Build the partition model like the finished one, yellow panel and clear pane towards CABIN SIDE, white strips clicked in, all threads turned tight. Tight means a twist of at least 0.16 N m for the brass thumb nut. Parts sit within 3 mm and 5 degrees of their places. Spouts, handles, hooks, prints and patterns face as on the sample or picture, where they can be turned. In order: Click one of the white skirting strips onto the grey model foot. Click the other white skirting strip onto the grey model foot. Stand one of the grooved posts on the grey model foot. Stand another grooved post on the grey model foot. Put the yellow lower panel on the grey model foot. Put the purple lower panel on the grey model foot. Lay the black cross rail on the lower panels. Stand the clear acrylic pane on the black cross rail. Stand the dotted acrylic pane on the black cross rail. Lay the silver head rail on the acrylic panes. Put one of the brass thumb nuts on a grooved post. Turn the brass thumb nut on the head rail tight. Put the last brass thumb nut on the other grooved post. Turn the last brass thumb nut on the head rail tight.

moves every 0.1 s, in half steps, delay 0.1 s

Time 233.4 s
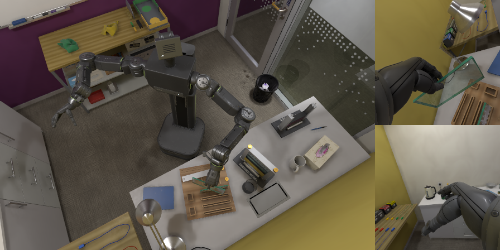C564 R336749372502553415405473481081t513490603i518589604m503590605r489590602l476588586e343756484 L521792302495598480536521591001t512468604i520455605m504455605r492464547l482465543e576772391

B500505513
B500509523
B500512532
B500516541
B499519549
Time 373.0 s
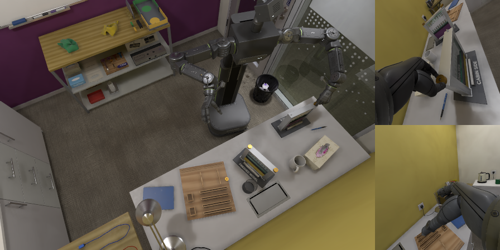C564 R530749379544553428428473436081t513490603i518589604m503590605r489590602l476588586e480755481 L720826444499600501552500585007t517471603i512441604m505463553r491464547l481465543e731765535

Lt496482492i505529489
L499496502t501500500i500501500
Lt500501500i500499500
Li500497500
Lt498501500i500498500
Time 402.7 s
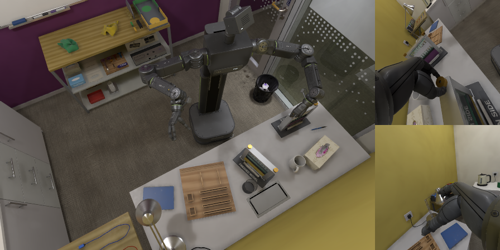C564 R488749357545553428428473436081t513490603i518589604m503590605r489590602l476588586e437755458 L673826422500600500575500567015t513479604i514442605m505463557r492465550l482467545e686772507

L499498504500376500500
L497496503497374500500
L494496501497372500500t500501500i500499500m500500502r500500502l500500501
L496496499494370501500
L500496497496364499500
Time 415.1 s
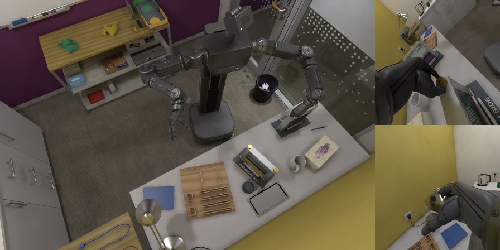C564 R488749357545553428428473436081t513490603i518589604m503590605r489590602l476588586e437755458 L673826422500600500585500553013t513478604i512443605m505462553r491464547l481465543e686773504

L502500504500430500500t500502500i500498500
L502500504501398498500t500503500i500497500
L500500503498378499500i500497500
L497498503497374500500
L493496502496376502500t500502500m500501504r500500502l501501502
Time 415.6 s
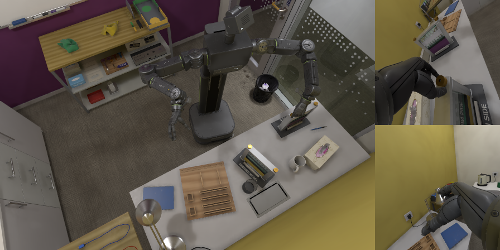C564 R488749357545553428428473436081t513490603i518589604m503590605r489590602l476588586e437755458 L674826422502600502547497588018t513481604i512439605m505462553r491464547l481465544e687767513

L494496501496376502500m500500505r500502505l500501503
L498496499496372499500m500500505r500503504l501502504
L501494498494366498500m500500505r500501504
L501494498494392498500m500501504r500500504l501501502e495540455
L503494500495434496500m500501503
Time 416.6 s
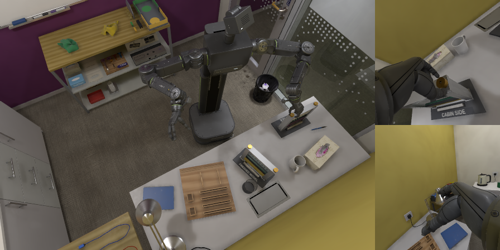C564 R488749357545553428428473436081t513490603i518589604m503590605r489590602l476588586e437755458 L673826422501600500435500576020t513483604i512438605m505463562r491466555l482467549e687770510

L499500502502500501500t499496500i500504500r500501501
Li500505500
L499500502502504501500t500496500i500505500
L499498502500510500500t501496499i501505499
L500498500500522500500t502481494i503519494m500500498r500500498l501500499
L499498502499538502500t503469487i505530486m500500497l501500498
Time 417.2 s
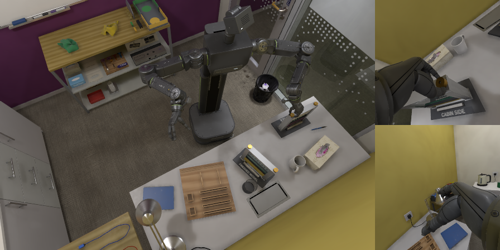C564 R488749357545553428428473436081t513490603i518589604m503590605r489590602l476588586e437755458 L673826422500600501436499577013t512479604i513443605m506463562r492467556l482467550e687770510

L500498503499562502500t504465483i506533482r500500497
L500498503499584502500t504466484i506532483m500500497l501500498
L500498503500600500500t504469486i505530485r500500498l501500498
L502498501499606502500t503473490i504525489m500500497r500500498
L503498500497608500500t502479493i503520493r500500498l500500498
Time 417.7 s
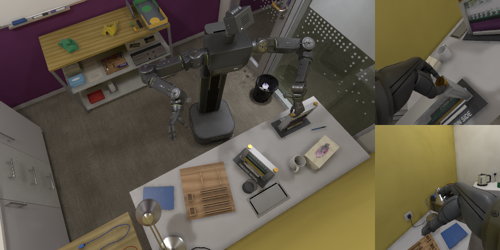C564 R488749357545553428428473436081t513490603i518589604m503590605r489590602l476588586e437755458 L672826422500600502477498597010t513476604i513446605m506463558r492467553l483467547e687765515

L503498500496608502500t501485496i503514496m500500497r500500498l500500498
L503498500496608502500t500489497i502511497r500500498
L500498500497608503500t499493498i501508498m500500498r500500498l500499499
L499498502499610502500t499495499i501506499m500499498r500499498
L497498500499604502500i501506499m500499500r500499499
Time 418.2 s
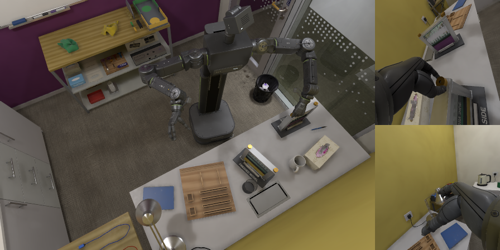C564 R488749357545553428428473436081t513490603i518589604m503590605r489590602l476588586e437755457 L673826422500600501552499586011t514477604i513444605m506463554r492467550l482467544e687767513

L497498500499576502500t499493498i501508498l500499500
Lr500499499
Lt499494499
L499498504500504500500t499492498i502509497l500499499
Lt499489497i502512497m500500499r499499499
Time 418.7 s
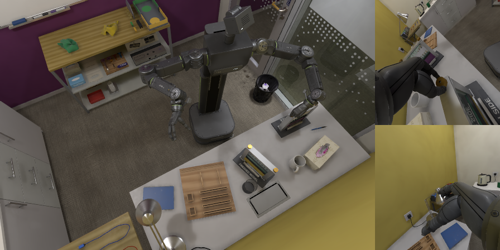C564 R488749356545553428428473436081t513490603i518589604m503590605r489590602l476588586e437755458 L673826422500600501586500551012t514477604i512444605m506462554r492465548l482466544e686773504

Li502511497
Lt500485496i502515496r500499499
L500500503500498500500t500493498i501508498
L500498503500494500500t500501500i500500499m500500501r500501500
L500498503500486500500i500499500
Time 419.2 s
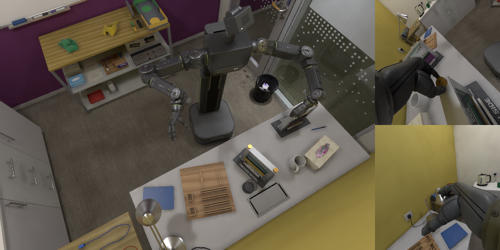C564 R488749357545553428428473436081t513490603i518589604m503590605r489590602l476588586e437755458 L673826422499600501586500552012t513477604i513444605m506462553r492464547l482465543e686773504

L499498502500478500500t500502500i500499500
L499500502500452500500t500502500i500498500
L500500503501416498500t500503500i500498500
L502500504501388498500i500497500
L499498504498376499500i500499500
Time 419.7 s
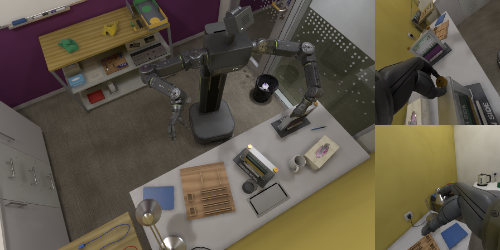C564 R488749357545553428428473436081t513490603i518589604m503590605r489590602l476588586e437755458 L673826422500600502563498577017t513480604i513441605m506462554r491466547l482465543e686770509

L497496503497374500500t500502500i500499500m500501504r500500503l500501503
L494496501497376500500m500501506r500501503
L496496499497374500500i500499500m500501506r500501506l501502505
L500496497496368499500r500500504
L503494497494374498500e495540455
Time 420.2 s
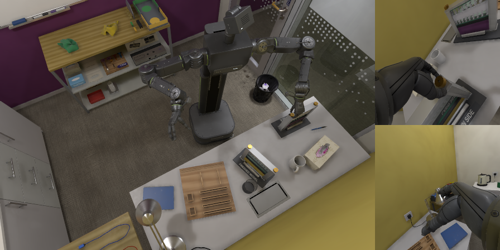C564 R488749357545553428428473436081t513490603i518589604m503590605r489590602l476588586e437755457 L672827423499600503479497598019t513482604i513439605m506464560r492467552l482467547e687764516

L501494498495408496500m500500501r500500502l500500501
Ll500500501
Lm500500501l500500501
Lr500500501l500500501
hold
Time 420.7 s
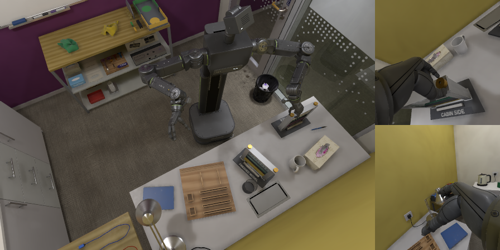C564 R488749357545553428428473436081t513490603i518589604m503590605r489590602l476588586e437755458 L673826422500600500435499576019t513483604i513439605m506464562r492467555l482467549e686770510

hold
L502498501t500496500i500505500
hold
L502498504498502499500t500496500
L502498504498506499500t500496499i500504499
L500498503498516499500t502481494i503519493m500500499r500499498l500500499
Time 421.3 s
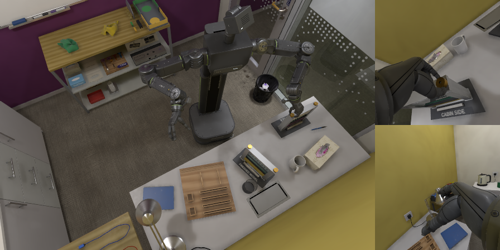C564 R488749357545553428428473436081t513490603i518589604m503590605r489590602l476588586e437755458 L673826422500600501435500576014t513480604i513443605m506464562r492466555l482467550e686770510

L500498503500530500500t504466485i506533484m500500497r500500497l501500498
L500498503500552500500t505461479i507537478
L500498503499576502500t505463480i507535479m500500497r500500498l501500498
L500498503499596502500t504464482i507534481m500500497r500500498l501500498
L500498503499604502500t503469486i506530485r500500498
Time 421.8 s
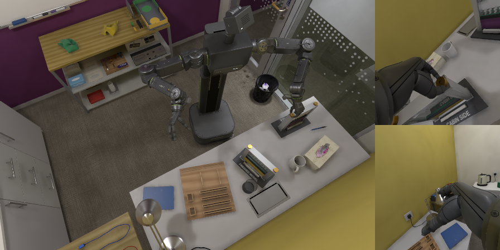C564 R488749357545553428428473436081t513490603i518589604m503590605r489590602l476588586e437755458 L673826422500600501464499593009t514476604i513446604m506464558r492466552l483467547e687766514

L502498501499608502500t501474490i504525489m500500497r500500498l500500498
L503498500497608500500t500481494i503519494r500500498l500500498
L503498497497608500500t499486496i502513496m500500498r500500498
L501498498497608500500t499490498i501510498m500499498r500499498l500499498
L500498500499608502500t498494498i501507498
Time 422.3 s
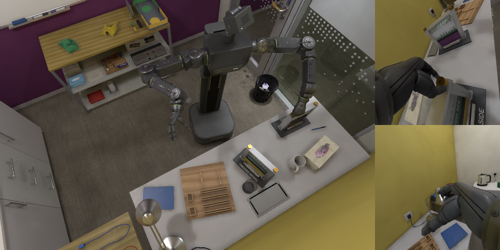C564 R488749357545553428428473436081t513490603i518589604m503590605r489590602l476588586e437755458 L673826422501600501539499592010t514477604i513445605m506463554r492466549l482467545e687764515

L499498502499610502500t498495499i501506499
L499498502497588503500t498496499i501506499r499499500l500499500
L499498502500554503500t498493499i501509498m500500501
Lt499489497i502513496r500499500
L499498504500508500500i501512496m499500500r500499499
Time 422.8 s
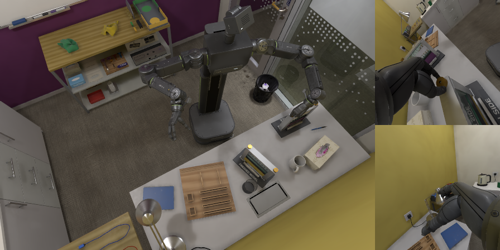C564 R488749356545553428428473436081t513490603i518589604m503590605r489590602l476588586e437755458 L673826422500600500585500553012t513477604i513444605m506463554r491465548l482465544e686772505

Li501511497l500500499
Lt499491498m500500499
Lt499490497i502511497
Lt499493498i501508498
L499498502500496500500t500498500i500502500
L499498502500490500500t500501500i500499500
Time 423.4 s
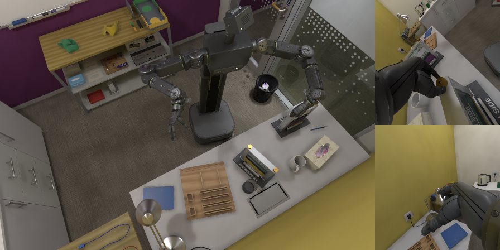C564 R488749357545553428428473436081t513490603i518589604m503590605r489590602l476588586e437755458 L673826422500600500586500551012t513477604i512444605m506463553r491464547l482465543e686773504

L500500503500480500500t500501500i500499500
L500500503500464500500t500502500i500498500
L500500503501430498500t500502500i500498500
L500500503501398498500t500503500i500497500
L500498503500380500500
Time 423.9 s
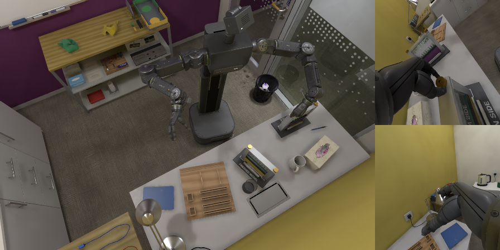C564 R488749357545553428428473436081t513490603i518589604m503590605r489590602l476588586e437755458 L673826422501600501568499573016t513480604i512440605m506463553r491464547l482465543e686770508

L497498503497374500500t500502500m499500502r500500501l500500501
L496496502497376500500m500500505l500501503
L494496501496374502500t500501500r500502505
L498496499494370501500m500500505l501502503
L500494497494366498500m500501503r500501504l501501502e497540459
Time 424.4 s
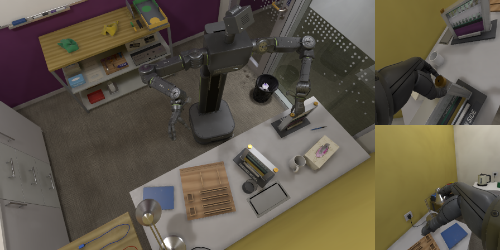C564 R488749357545553428428473436081t513490603i518589604m503590605r489590602l476588586e437755458 L673826423500600503486497599019t513482604i512439605m506463558r492466550l481466546e687764516

L503494497494394498500m500500502r500500503l501501502
L501492498497434497500m500500502
L502496501498472499500r500500502l500500501
Lm500500502l500500501
Lr500500501l500500501
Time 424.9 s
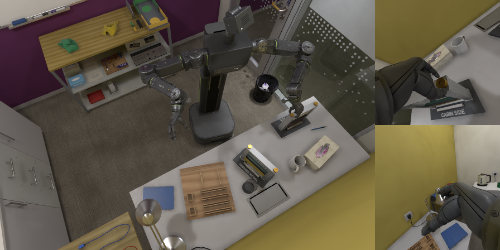C564 R488749356545553428428473436081t513490603i518589604m503590605r489590602l476588586e437755457 L673826422500600500435500576019t513482604i512439605m505463561r492466554l482468548e687769510

Ll500500501
Ll500500501
Lt500499500i500502500
Lt500495500i500506500
L500500500
L500500500500502500500t500499500i500503500
L500500500500506500500t501488497i502513496m500500499r500500499l501499499
